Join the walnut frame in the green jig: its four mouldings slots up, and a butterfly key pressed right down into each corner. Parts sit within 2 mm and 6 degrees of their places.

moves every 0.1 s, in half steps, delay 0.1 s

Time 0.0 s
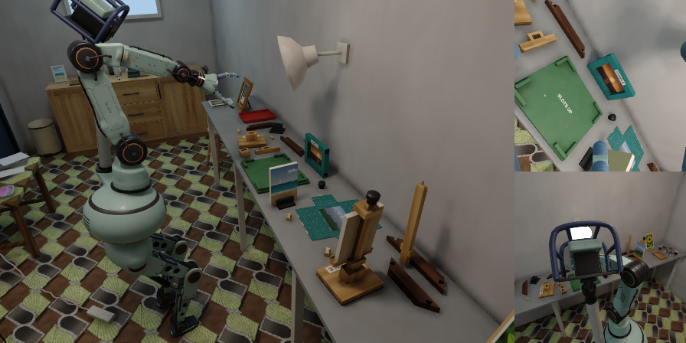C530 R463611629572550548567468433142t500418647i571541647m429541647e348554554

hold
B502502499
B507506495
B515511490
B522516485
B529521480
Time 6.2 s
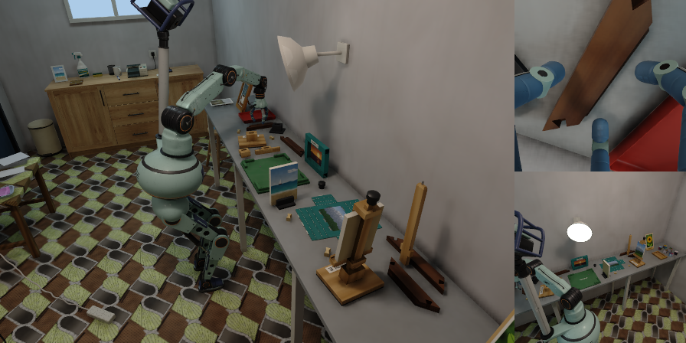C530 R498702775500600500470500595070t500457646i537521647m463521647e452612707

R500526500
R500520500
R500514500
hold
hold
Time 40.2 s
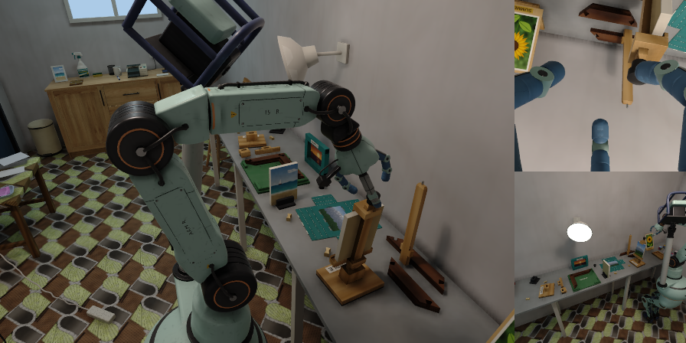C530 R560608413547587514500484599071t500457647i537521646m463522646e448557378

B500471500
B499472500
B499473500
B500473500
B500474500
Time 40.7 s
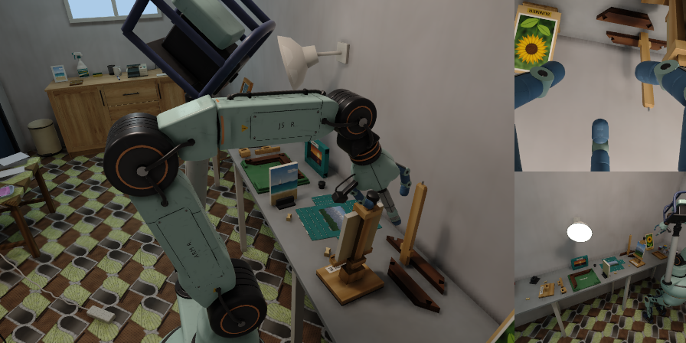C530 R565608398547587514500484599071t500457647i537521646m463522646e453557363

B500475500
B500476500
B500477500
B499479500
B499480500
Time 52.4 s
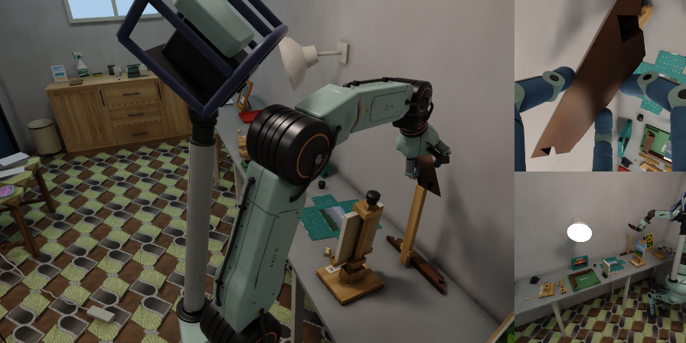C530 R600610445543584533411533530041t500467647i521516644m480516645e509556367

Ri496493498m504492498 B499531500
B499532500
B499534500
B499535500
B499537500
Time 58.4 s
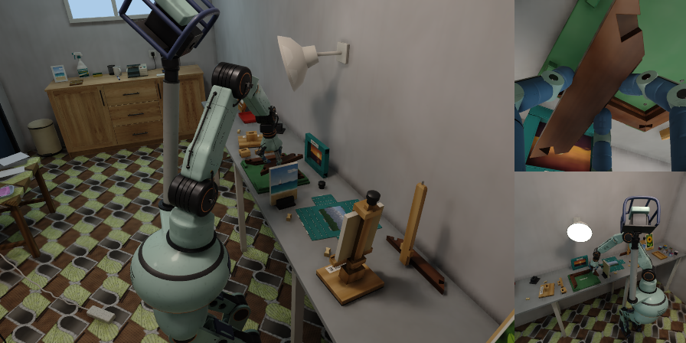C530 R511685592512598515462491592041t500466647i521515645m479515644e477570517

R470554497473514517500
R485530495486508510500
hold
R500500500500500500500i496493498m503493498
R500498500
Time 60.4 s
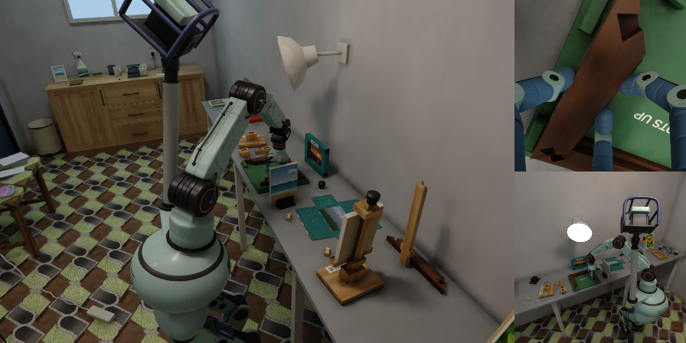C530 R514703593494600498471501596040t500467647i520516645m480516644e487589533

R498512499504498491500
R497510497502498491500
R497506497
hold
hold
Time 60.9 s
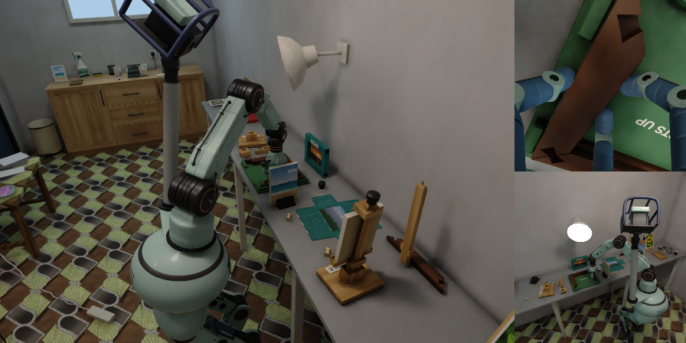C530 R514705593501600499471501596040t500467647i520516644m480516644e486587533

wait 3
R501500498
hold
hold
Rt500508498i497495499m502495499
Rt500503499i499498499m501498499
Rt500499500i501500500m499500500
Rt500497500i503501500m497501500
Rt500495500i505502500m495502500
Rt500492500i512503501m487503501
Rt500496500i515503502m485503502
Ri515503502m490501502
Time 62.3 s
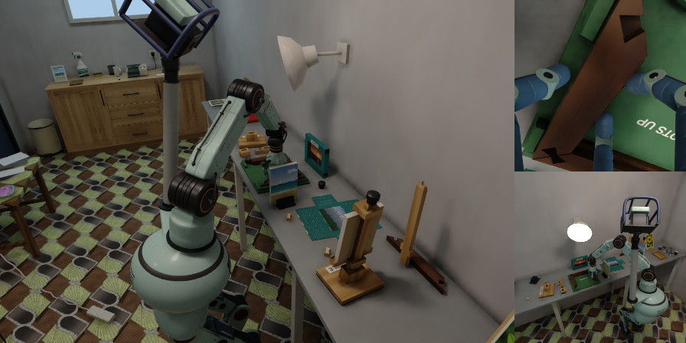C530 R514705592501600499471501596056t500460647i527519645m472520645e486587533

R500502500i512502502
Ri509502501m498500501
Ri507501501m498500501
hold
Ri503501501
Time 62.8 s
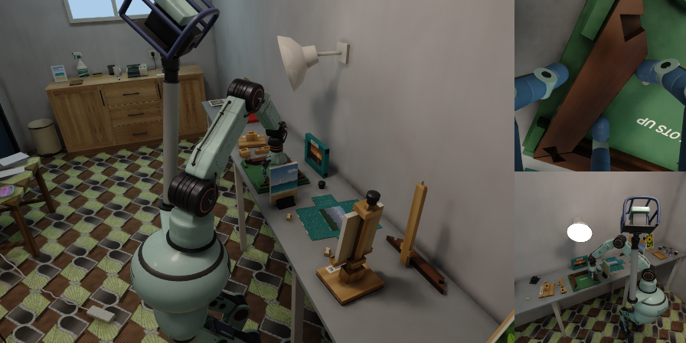C530 R514705592501600500471500596067t500460647i539520646m466520647e486587532

R500500500i502501501m498500500
R507478502499496496500i501501501
R520450506502492493500i499500501
R541428509509486487500i495499500m501500500
R564422509516482480500i495499499
R579422502519482475500i496499499
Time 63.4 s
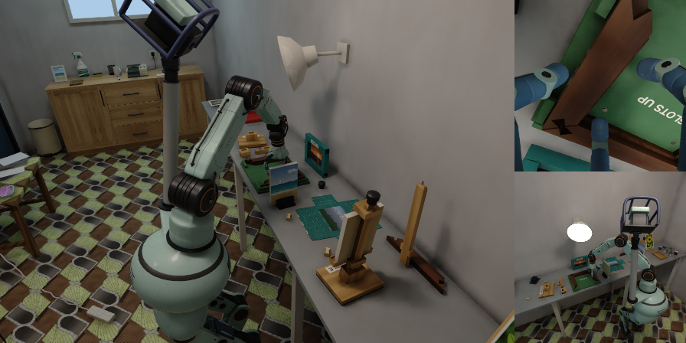C530 R519696593506600503465499594068t500460647i539521648m464520647e485583529

R584430490516486473500
R584434474510494475500
R583438460505504478500i499500500
R582448445502512483500
R582460437501516485500
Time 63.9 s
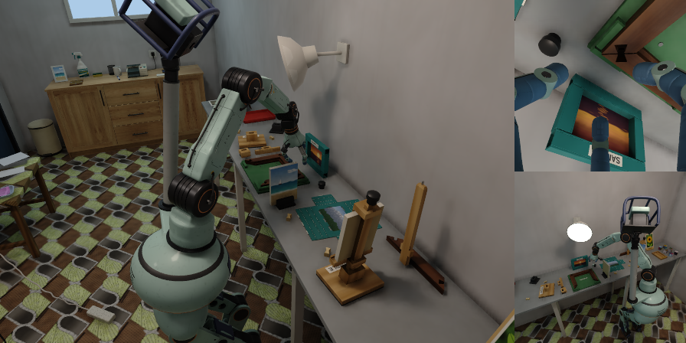C530 R542676589527595516457497590065t500460647i535520647m465520647e484574516

R583474433497516486500
R582486429492516485500
R578496424488510486500
R575504416485504487500
R563512413480498486500
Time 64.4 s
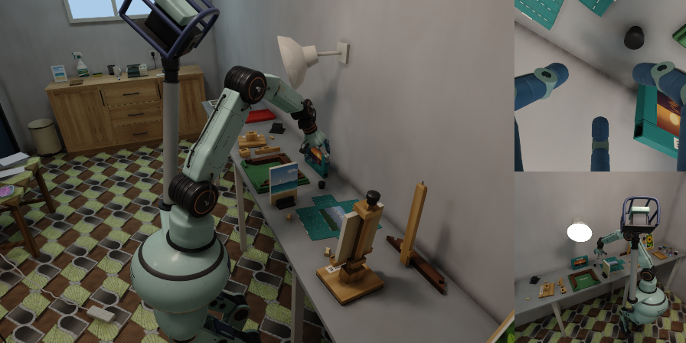C530 R565670570540591508469506595065t500460647i535520647m465520647e488572509

R556518408476492487500
R551520405475488490500
R551522403471486492500
R551522403470488495500
R553524405470492497500
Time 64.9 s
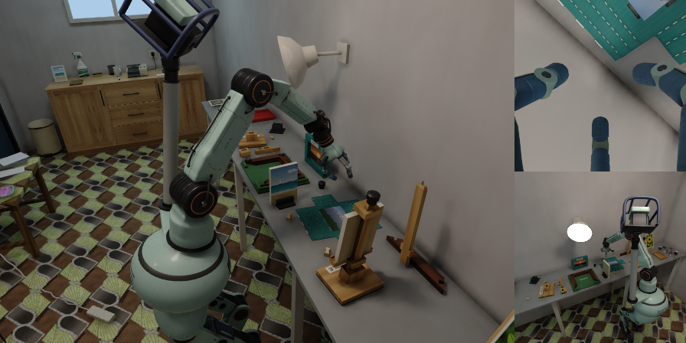C530 R581674544549587492463529588065t500460647i535520647m465520647e493573504

R551526405469494499500
R551524403467494502500
R551526403468496506500
R551526405471498507500
R551528403472502511500
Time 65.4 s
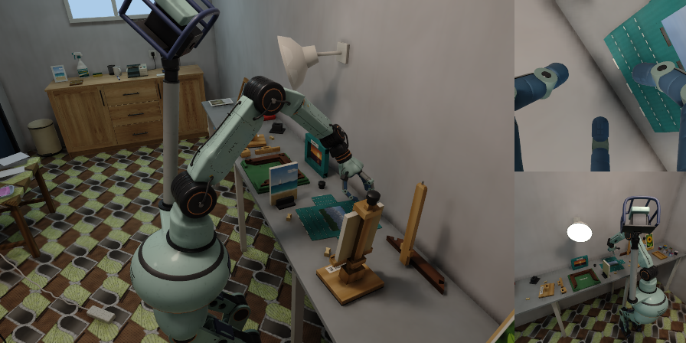C530 R595681517550582472457552574065t500460647i535520647m465520647e503579502

R551528403472506513500
R551532405478510511500
R551534412481516509500
R546532427487518505500
R535526450492516502500
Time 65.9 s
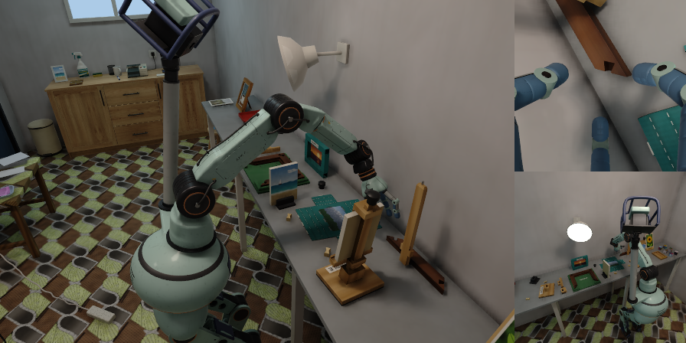C530 R609689491538578451455562564065t500460647i535520647m465520647e517593498

R518516473
hold
hold
hold
hold
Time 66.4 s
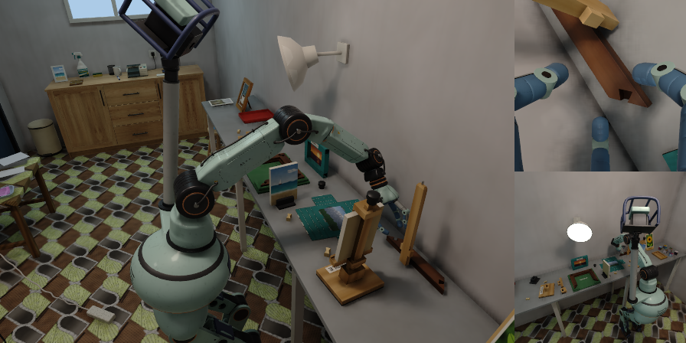C530 R614693484533577445459564565065t500460647i535520647m465520647e522600496

hold
hold
R500498502
hold
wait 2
R515514484501508498500
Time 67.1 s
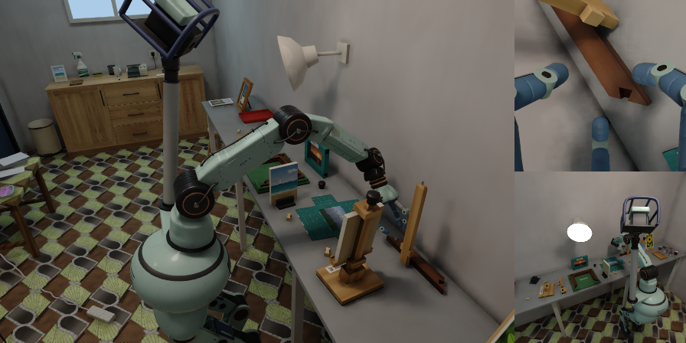C530 R614692484533577446459564565065t500460647i535520647m465520647e522600497

R527528469501514496500
R527534469501512496500
R519534477501508496500
R509534487
R503530497500502498500
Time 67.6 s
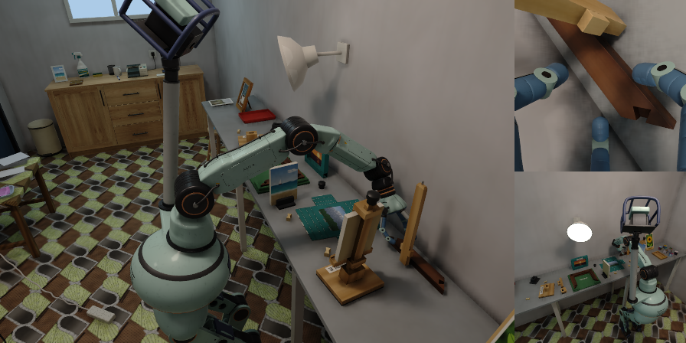C530 R619700478530577443467564569065t500460647i535520647m465520647e527609495

R502524501
R500522502
R498516500
R500510500
R500506500
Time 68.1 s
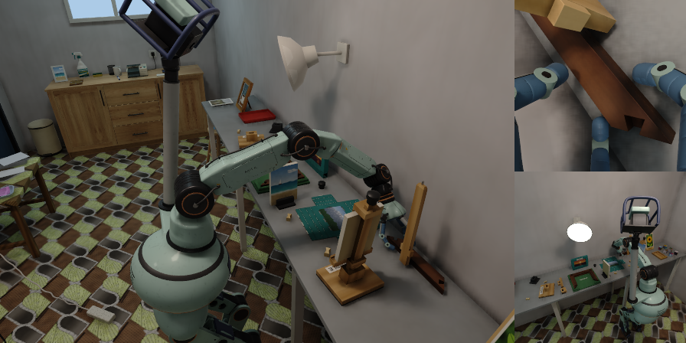C530 R619706478531576443468565569065t500460647i535520647m465520647e529614495

hold
hold
hold
Rt500512500i490494500m510494500
hold
Rt500511500i490494500m511494500
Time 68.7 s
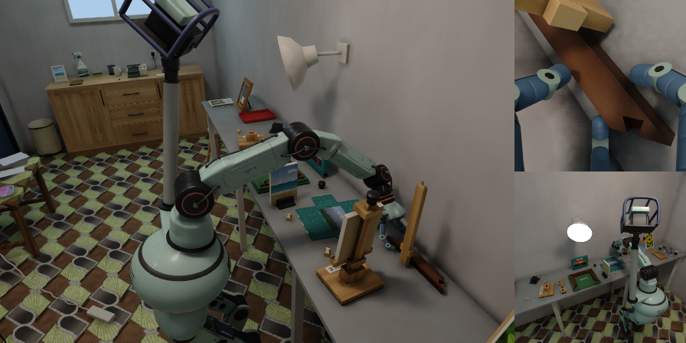C530 R620706478531576443468565569054t500466647i531518647m469518647e529614495

Rt500503499i496497499m505497499
Rt500505498i492496497m509496497
Rt500507497i488494495m512494495
hold
Rt500503499
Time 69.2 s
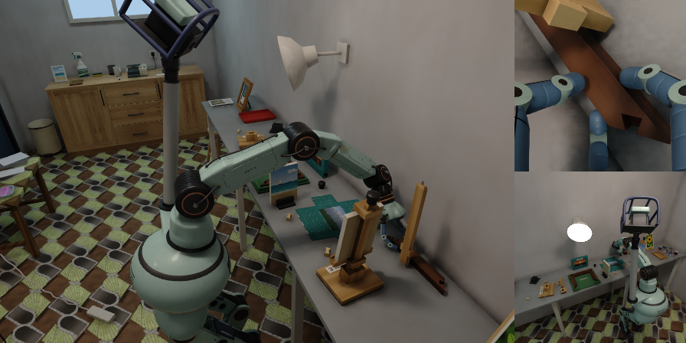C530 R620707478531576443468565569038t500477644i526512646m473513647e529614495

hold
hold
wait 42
R499496502
R497492505
R495492515
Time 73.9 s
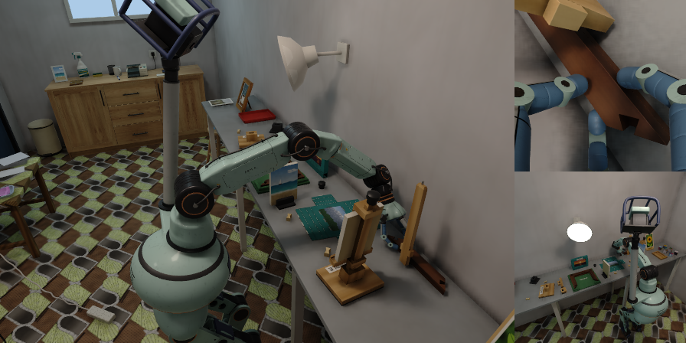C530 R619706478531576443468565569037t500479644i525511645m473512647e529614495

R492494529
R487498542
R482500554
R480500564
R479498569
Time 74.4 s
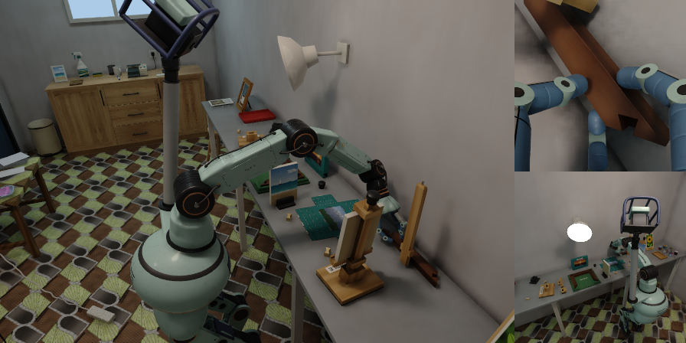C530 R617705487531576443468565569037t500479644i525510645m473512647e527613500

R477500569
R477500569
R477500569
R477500569
R476500563500498500500
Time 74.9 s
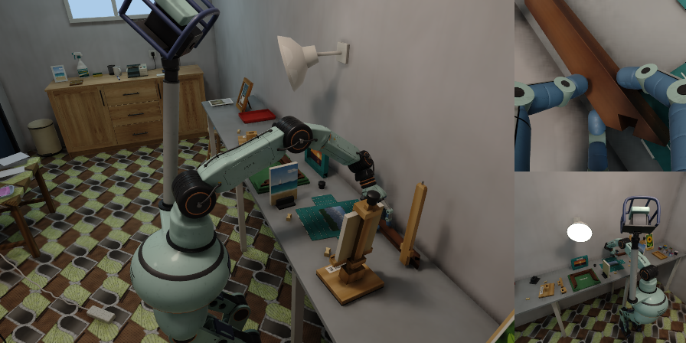C530 R610705506531576443468565569037t500479644i525510645m473512647e524614509

R470500556500494500500
R463500542500488500500
R459502526500482500500
R462504513502482501500
R466506504500484502500
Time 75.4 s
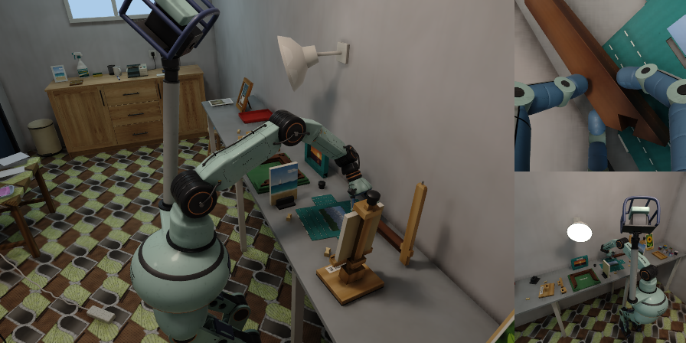C530 R602705519536576446462565566036t500479644i525510645m473512647e519609515

R480504501500490500500
R490504500500496500500
hold
hold
hold
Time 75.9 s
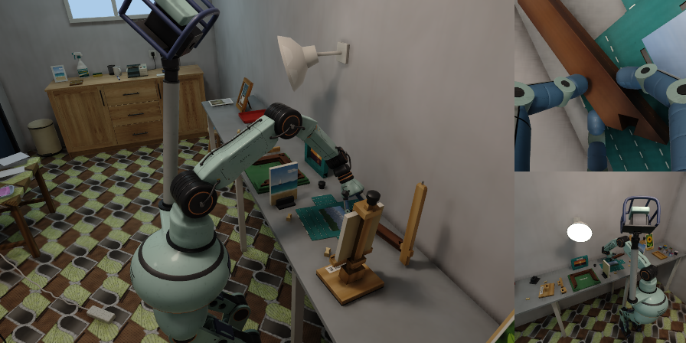C530 R597707519540576449457565563036t500479644i525510645m472511647e516604515

Rt500498500i492499498m510498496
Rt500492502i499503500m503502499
Rt500484502i507508501m495507500
Rt500484502i509509501m493508500
Ri509508501m492509501
Ri505504501m494508501
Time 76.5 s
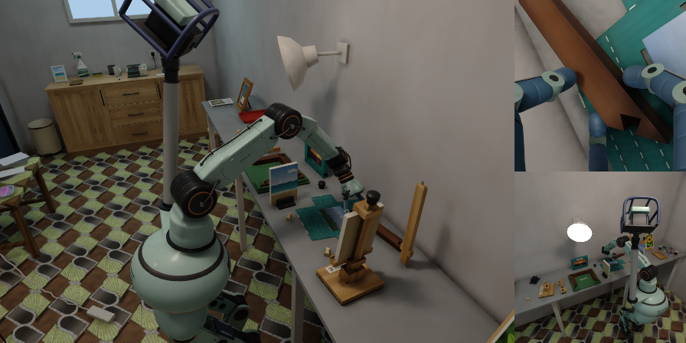C530 R597706519540576449457565563053t500465646i530516646m469515646e516604515

Rm498503500
Rm500500499
Rm501499500
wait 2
R499474496505498505500i501502500
R494448491510500508500
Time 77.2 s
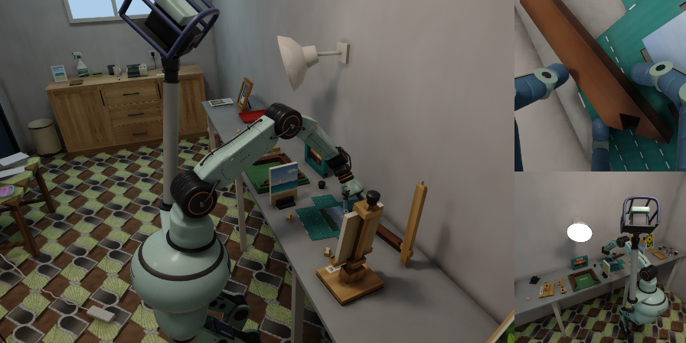C530 R597706519539577449456564563064t500460646i535519647m465520647e516604515

R488448482520524506500i500501500
R482460476529552501500t500496500i503501500m497501500
R485464473533564498500
R487464472534566496500
R493468473535566494500
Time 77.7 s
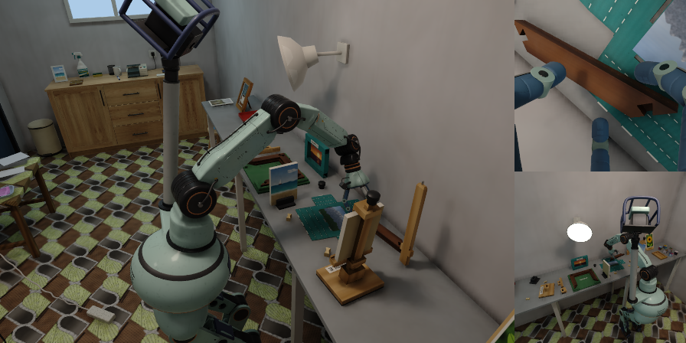C530 R593694514521588458484545588070t500457646i537521647m463521647e514594507

R499478471533566492500
R505486470531566493500
R511492471532566494500
R517496469530568497500
R524500470529568501500
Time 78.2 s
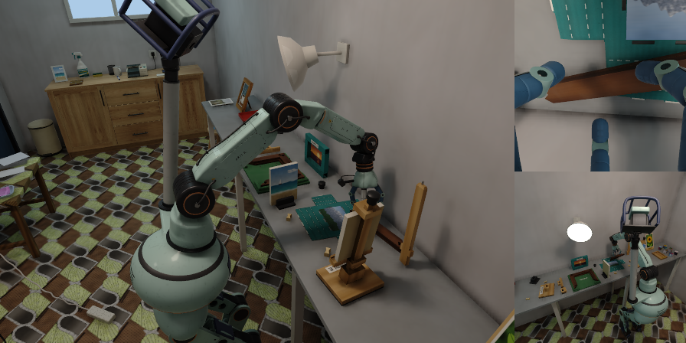C530 R593689507507598479544516588071t500457646i538522647m463521647e515590497

R537508475527568502500
R549514482525566502500
R552522494521552501500
R549526500516536498500
R530518503510518498500
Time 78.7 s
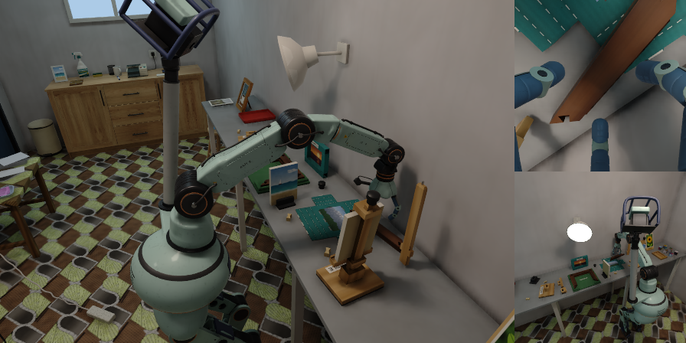C530 R605693503499600501585500552071t500457646i538522647m463521647e524601489

hold
R500498500500500498500
hold
hold
R503522503500500502500
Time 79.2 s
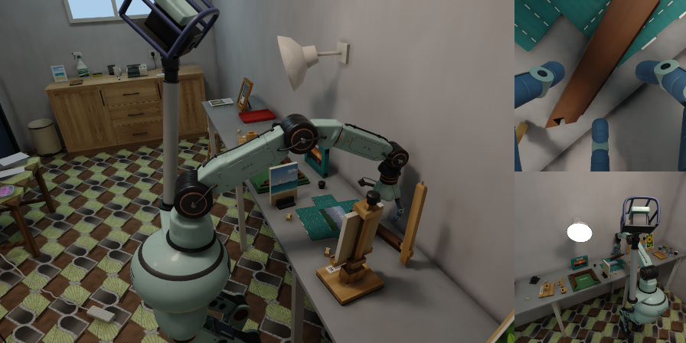C530 R607694504500600503588498548071t500457646i538522647m463521647e526605488

R505544505500498502500
R503546503500498502500
R500534500
R500530498
R500526500
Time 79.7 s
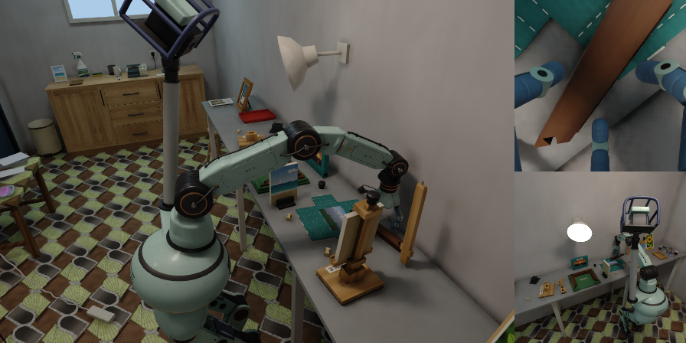C530 R608703504499600503588500548071t500457646i538522647m463521647e529610489

R500520500
R500514500
R500506500
hold
hold
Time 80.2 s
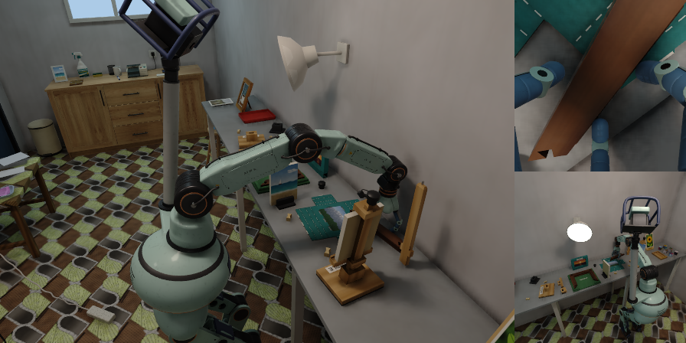C530 R608707504499600503588499548071t500457646i538522647m463521647e530613489

Rt500506500i495497500m505497500
Rt500512500i489494500m511494500
Rt500512500m511494500
Rt500505500i496498499m504498499
Rt500503499i498497498m502496498
Rt500507498i494493497m506493497
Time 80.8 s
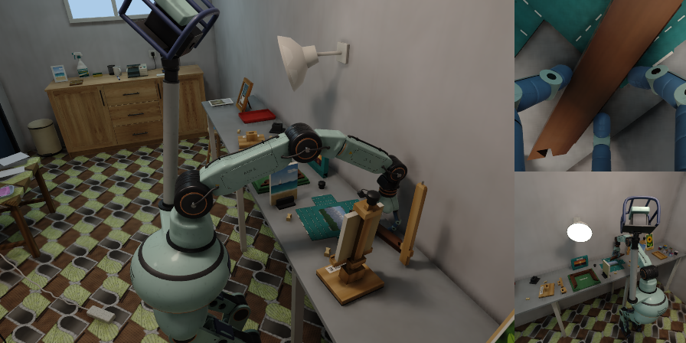C530 R608707504499600503588499548056t500464647i530519647m471519647e530612489

Rt500509496i491491496m509491496
Rt500510497m508492497
Rt500512497i491494497m511492496
Rt500511498
Rt500511498
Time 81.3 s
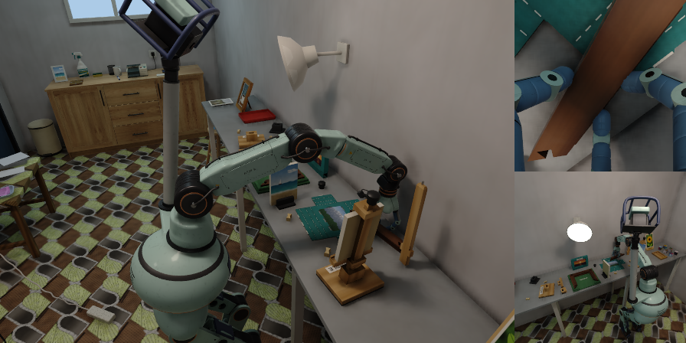C530 R608707504499600503588499548044t500466646i523516644m478515644e530612489

R499496502i496494498m504493498
R496474509501500498500
R490448519501502494500i495494498m504494498
R477430541503504487500
R463424562506504482500
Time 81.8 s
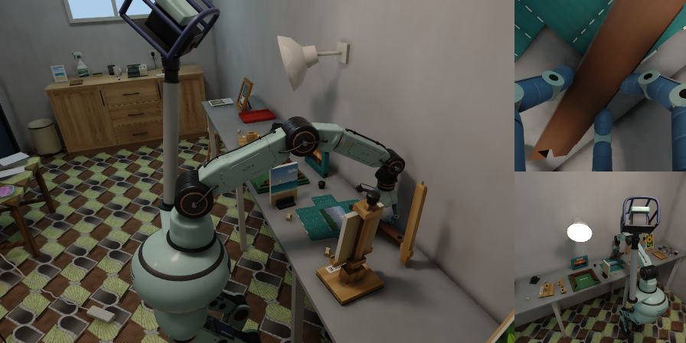C530 R606700507503600504588496547042t500466647i521516644m479515644e527607489

R457430576507504478500
R453440585509504477500
R452450590511504477500
R452458592513502478500i497494499
R451468594514500480500
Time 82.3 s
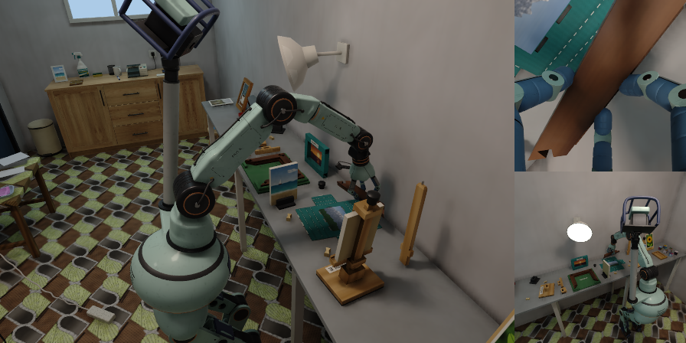C530 R595683530524596512586473542041t500466647i520516644m479515644e510584495

R449476597514496482500
R447478597514492482500
R444478594513490485500
R443478590512488489500
R442476592511488493500
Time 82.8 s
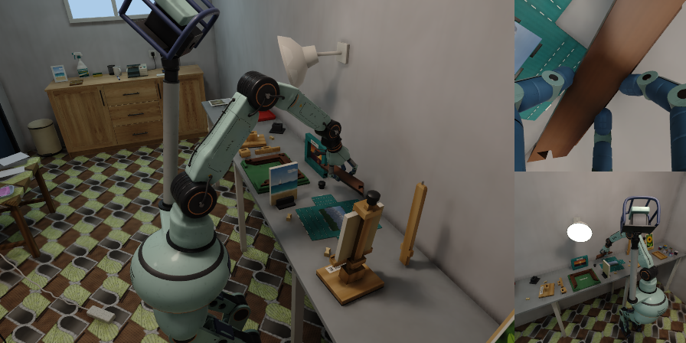C530 R580677556538589525578454542041t500466647i521516644m479515644e497574501

R442478592507488496500
R440482593506490501500
R438488593507492504500
R435494590506494507500
R429500581504496507500
